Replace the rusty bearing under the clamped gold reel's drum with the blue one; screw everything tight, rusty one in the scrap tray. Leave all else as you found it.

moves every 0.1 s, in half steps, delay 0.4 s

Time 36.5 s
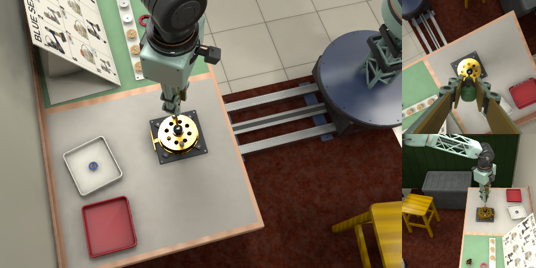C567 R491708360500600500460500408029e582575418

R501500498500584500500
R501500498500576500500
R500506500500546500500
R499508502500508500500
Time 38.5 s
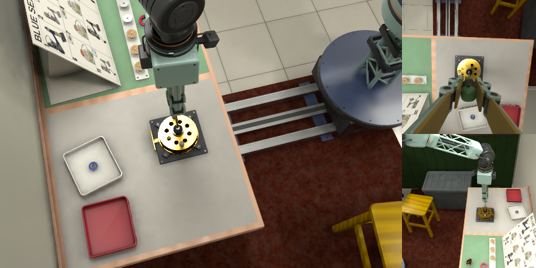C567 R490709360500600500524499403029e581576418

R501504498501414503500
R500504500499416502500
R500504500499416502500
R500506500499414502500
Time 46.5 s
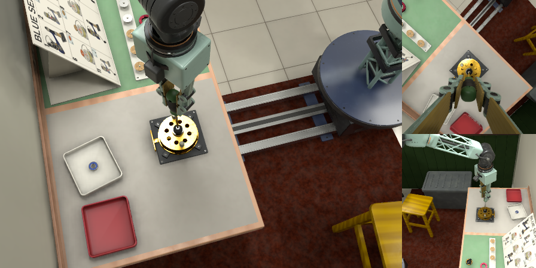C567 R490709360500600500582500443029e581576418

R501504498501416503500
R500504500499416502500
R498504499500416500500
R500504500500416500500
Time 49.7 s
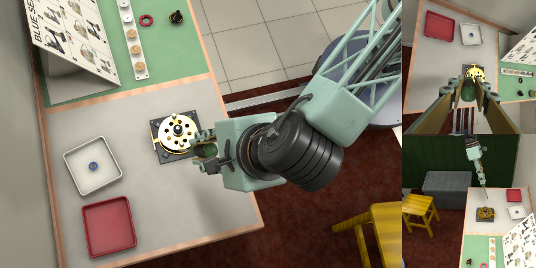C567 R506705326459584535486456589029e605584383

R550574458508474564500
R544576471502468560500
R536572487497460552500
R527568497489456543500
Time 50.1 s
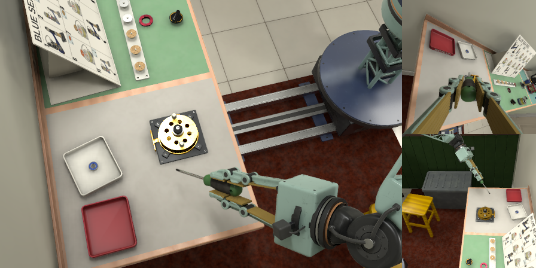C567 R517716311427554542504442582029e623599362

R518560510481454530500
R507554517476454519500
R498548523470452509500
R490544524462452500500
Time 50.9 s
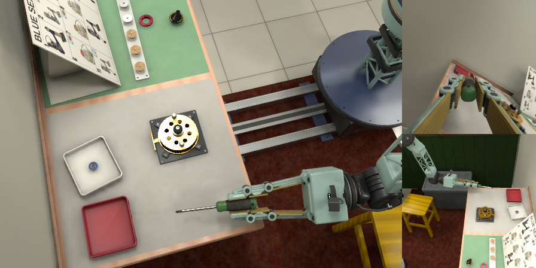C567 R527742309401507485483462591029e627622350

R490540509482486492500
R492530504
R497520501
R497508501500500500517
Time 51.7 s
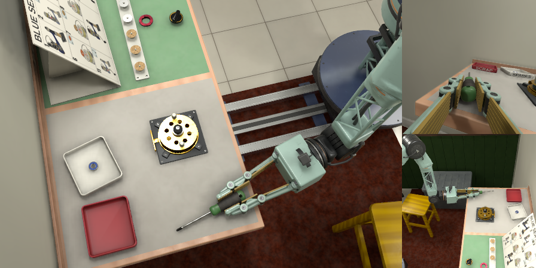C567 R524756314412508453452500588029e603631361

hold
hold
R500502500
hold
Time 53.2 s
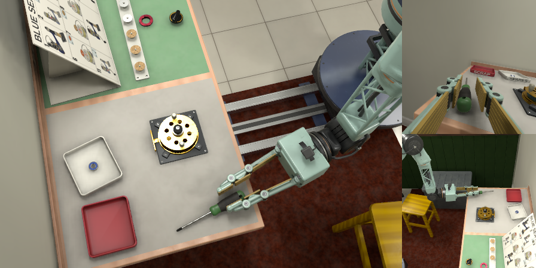C567 R524747316412511453453500588036e604620364

R438474587512514470500
R436486588510514472500
R436494588510512472500
R440508581509512474500
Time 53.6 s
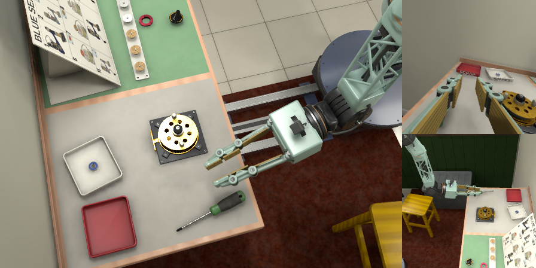C567 R514736330412528461459499591036e602596378

R447514575506512477500
R463526553504508482500
R478534533502504488500
R491534514
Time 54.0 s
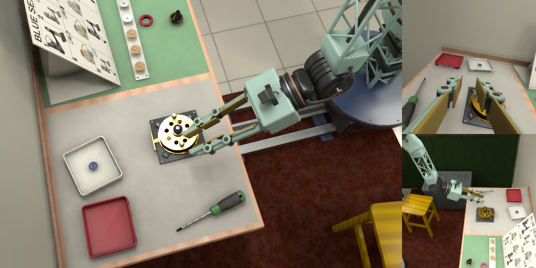C567 R501733348416547472467499595036e596580395

R496530505
R500518500
R501510498
hold
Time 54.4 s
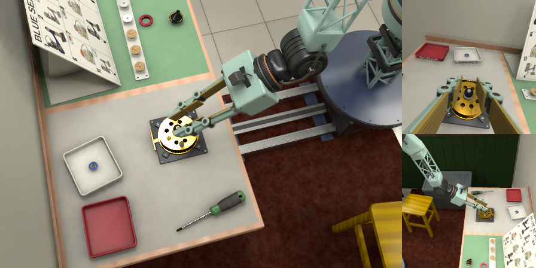C567 R493738359422558477472501596036e590577404

hold
R500502500500502500464
hold
hold
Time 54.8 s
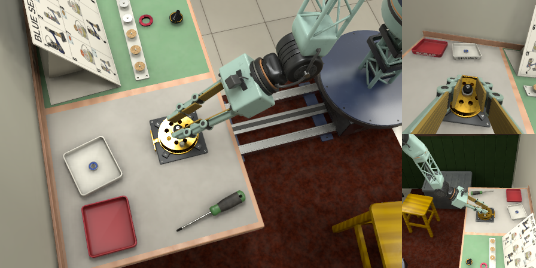C567 R492742360422558478473500596036e588581403

hold
hold
hold
hold
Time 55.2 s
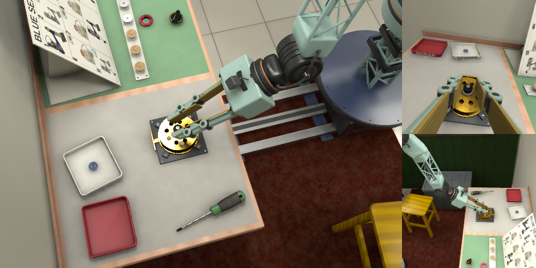C567 R492742360422559478474500596029e588581403

hold
R500494500
R500490500
hold
hold
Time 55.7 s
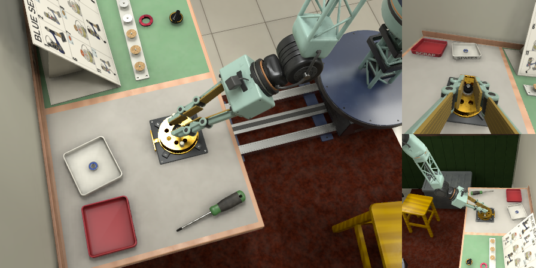C567 R492742360422559478474500596023e588581403

R500500500
hold
R500498500
R500494500
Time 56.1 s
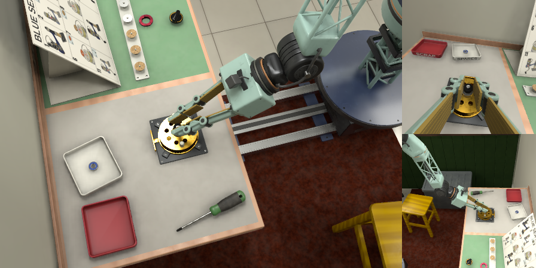C567 R492741360422559478474500596023e589580403

R500490500
R498484506
R493480514
R486484535500504500500
R477494554500506500500
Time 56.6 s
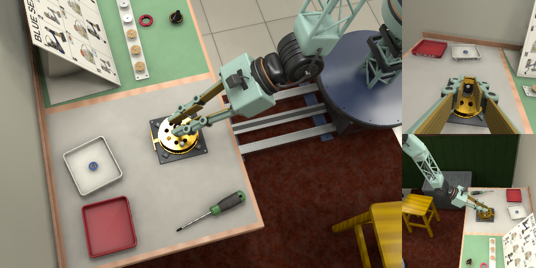C567 R492740360422558478474500596023e589580403

R469502570500508500500
R465506577500510500500
R468512576500510500500
R471520566502510501500
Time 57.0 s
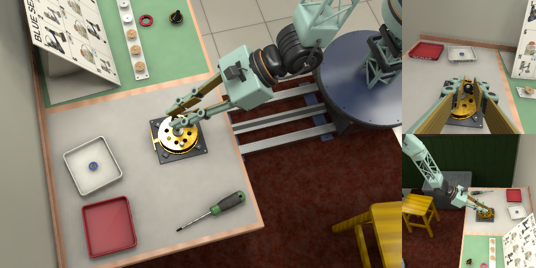C567 R490737365422559480475500597023e589577406

R480534546
R489548526502506501500
R494554511
R499552504
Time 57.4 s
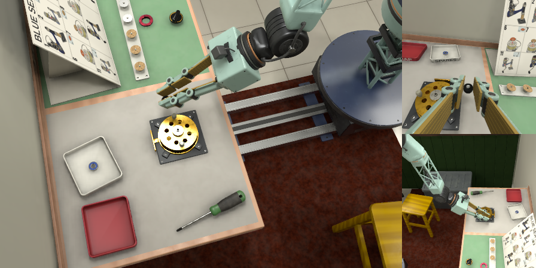C567 R483739380421559484481501598023e583577414

R500540500
R500526500
R500514500
R502508501500498500513
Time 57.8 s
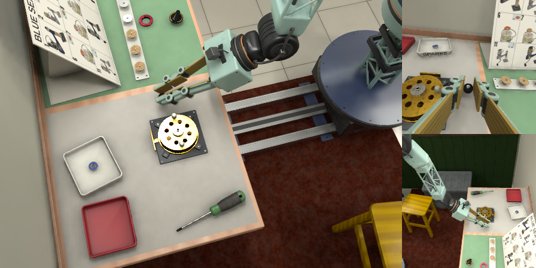C567 R481749385420559487484500599023e577584415

hold
hold
hold
hold
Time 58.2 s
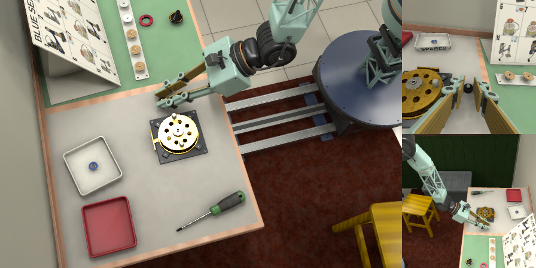C567 R481754385420558487484500599023e575590413

hold
R500490500
R500478500
R500458500
R501444498
R503436491
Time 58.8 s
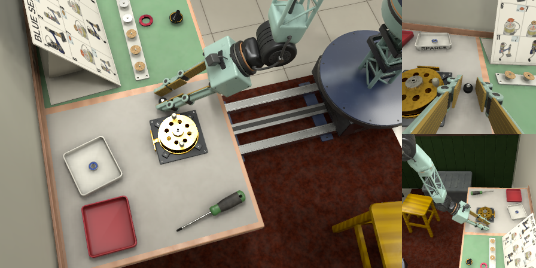C567 R481754386420558487484500599036e574590413

R510442478499498497500
R519462458501496498500
R525476439501492498500
R533492423501492498500
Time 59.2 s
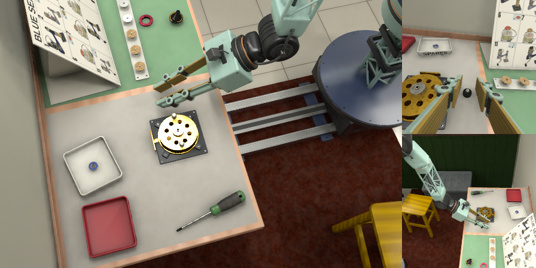C567 R481746385420558487483500599036e577584415

R533494423500492500500
R530502426500490500500
R525510441500492500500
R515522463498494499500
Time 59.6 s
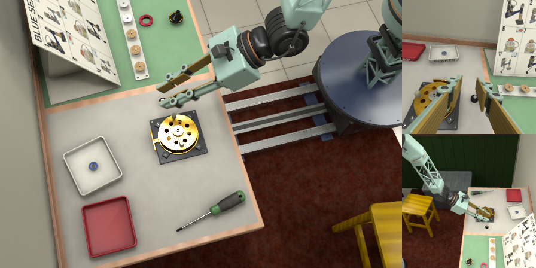C567 R485737377421559484480500598036e584576413

R509532480
R502534494
R501528498500498500500
R500518500
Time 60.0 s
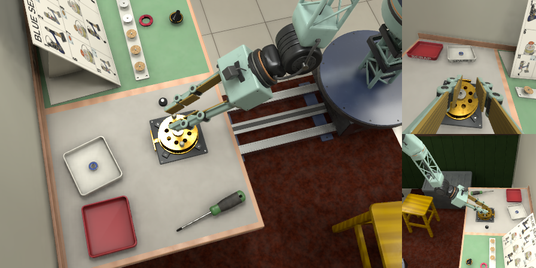C567 R491737363422560480475500597036e590577405

R500510500
R500502500
hold
R500500500500500500464
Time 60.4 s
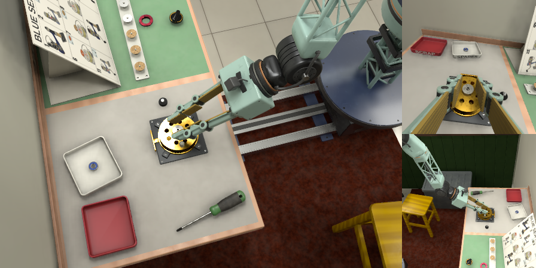C567 R492744360423560479474500597036e588582402

hold
hold
hold
hold
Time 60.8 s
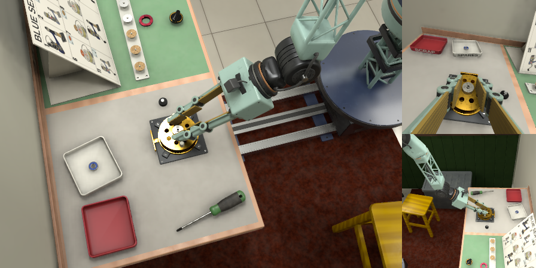C567 R492745360423560479473500596036e587583402

hold
hold
hold
R500496500
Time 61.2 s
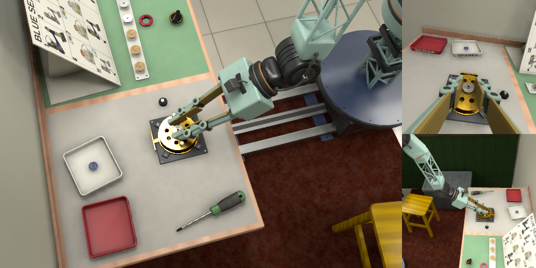C567 R492745360423560479473500596029e587583402

R500492500
R500484500
R500476500
R500466500
R500458500
R502458494
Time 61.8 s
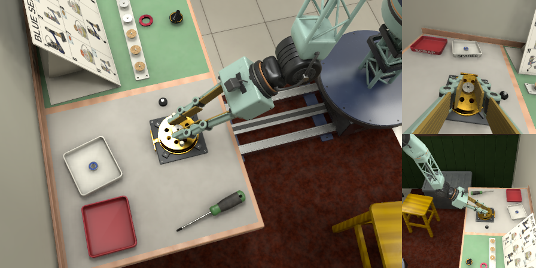C567 R492744360423560479473500596029e588582402

R505464487
R509478467500498500500
R514490448
R517502432500496500500
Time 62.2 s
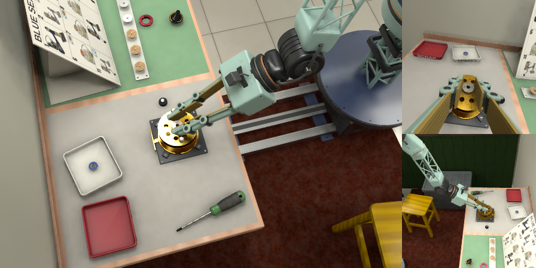C567 R492736360423560479473500596029e590577404

R522506425
R522506425499496502500
R522508423499494502500
R520512431
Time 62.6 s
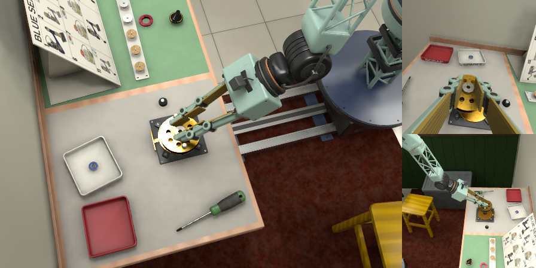C567 R494733352423560478472500596029e594573403

R520518437498494499500
R513528456
R507540475
R501548490
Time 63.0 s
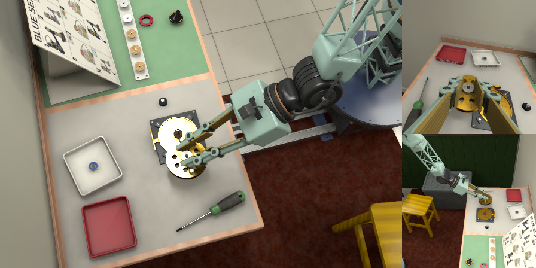C567 R499734336424560476470499595029e599577394

R499548496
R500538500
R499526502
R501514503
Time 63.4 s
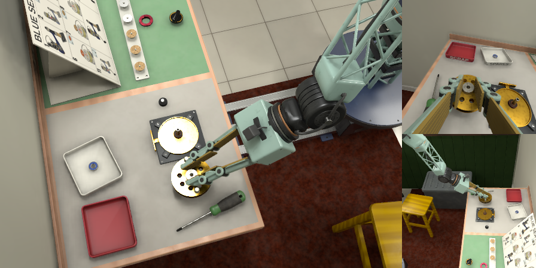C567 R501741328424560475468500595029e601583387

R502508501501500498510
R500504500500500500507
hold
hold
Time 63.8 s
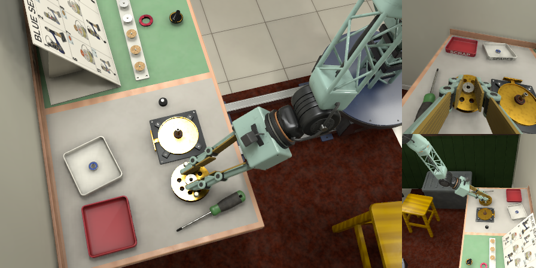C567 R501748328424560474468500595029e598590385

hold
hold
R500492500
R500482500
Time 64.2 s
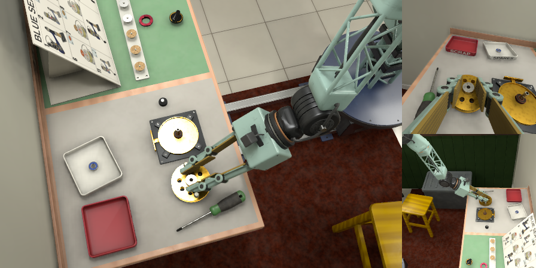C567 R501749328424560474468500595036e598591385

R501466503
R499456510
R491458531500502500500
R484472554
R476490581499504502500
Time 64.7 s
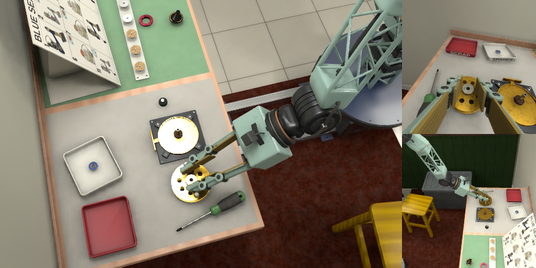C567 R501747328424560474468500595036e598589385

R472498598499506504500
R471504602499506504500
R474504595499506502500
R480502571501506503500
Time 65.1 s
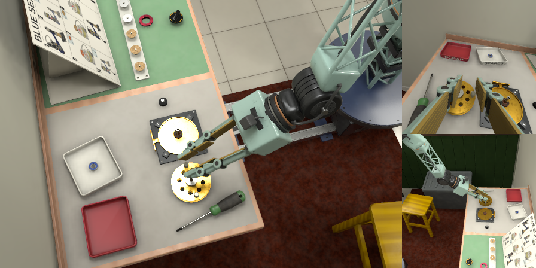C567 R499739336424559475469500595036e598582390

R486502546
R495502521
hold
R501500498
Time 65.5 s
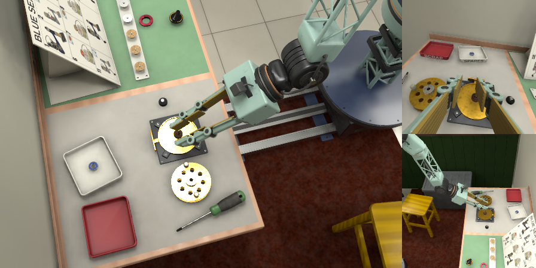C567 R494740356422558477472501596036e591580400

hold
hold
R500508500
R500516500
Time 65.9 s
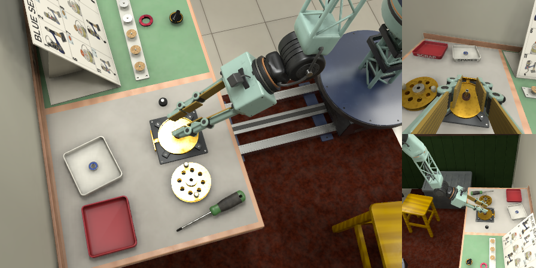C567 R493740360421557478473500596036e589580403

R500530500
R500538500
R500540500
R500532500
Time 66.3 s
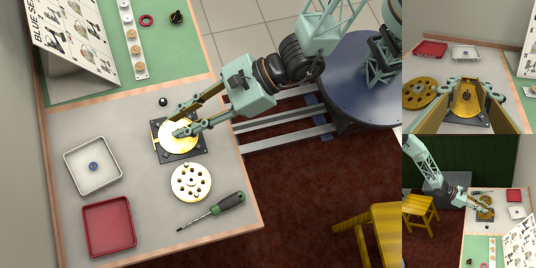C567 R492741360421557478473500596036e589580403

R502520501
R500510500
hold
hold
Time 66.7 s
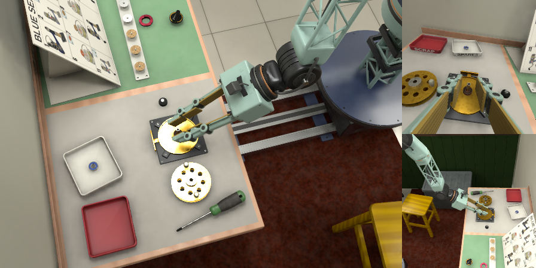C567 R492748360421557478473500596036e586586400

R500500500500500500464
hold
hold
hold
hold
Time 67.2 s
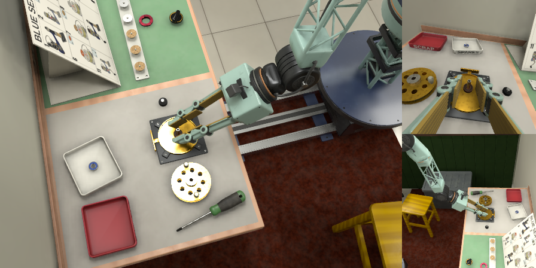C567 R492750360421557478473500596036e585589400

hold
hold
hold
R500498500
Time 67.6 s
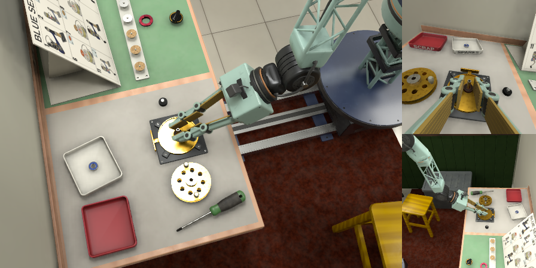C567 R492750360421557478473500596023e585589399

R500494500
R500486500
R500480500
R500474500
R500474500
R502468501
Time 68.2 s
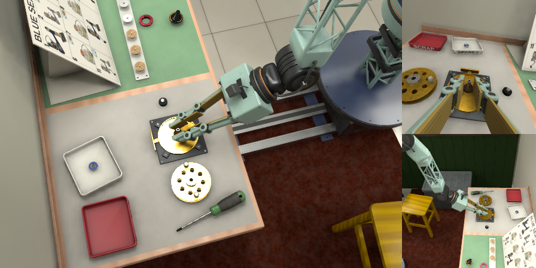C567 R492750360421557478473500596023e585588400

R502468501
R499464497
R493462491
R480472472
